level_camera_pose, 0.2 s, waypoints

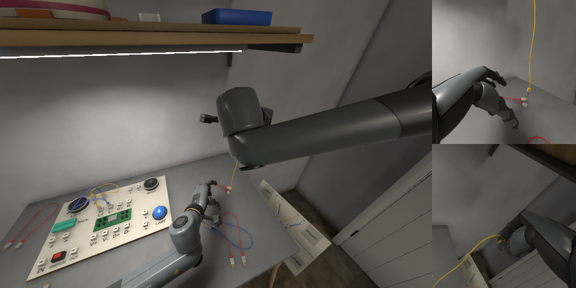R 122 243 383, 25 92 30, 47 -38 79, 0, tips 17 39 124, 24 55 125, 6 45 121, -14 43 56. L -4 525 362, 49 74 47, 24 40 -88, 55, tips 17 3 124, 28 -92 125, 6 -44 75, -13 -40 67. Base. Head 0 36. Camera 1471, 0 59 81, 100 0 0
R531561346525592530547462579000t500500500i500500500m500500500r500500500 L499631341549574547524540412055t500500500i500500500m500500500r500500500 B500500500 E500500

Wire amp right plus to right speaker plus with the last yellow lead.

Rt505524490i498478489m500495496 L501631344539583540533528410045t500494500i499509500
